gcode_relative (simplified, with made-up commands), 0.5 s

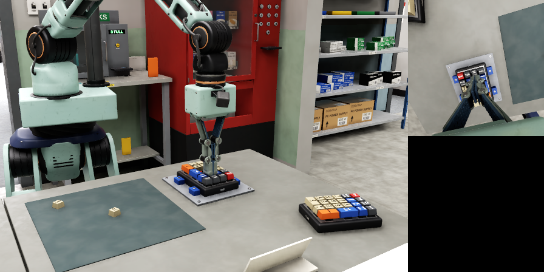R 546 272 57, 1 0 -100, 14 -99 0, 0. Camera 1341 -91 385, -88 38 -28, 40 92 0

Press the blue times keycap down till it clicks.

G91 G1 X0.2 Y0.2 Z9.7
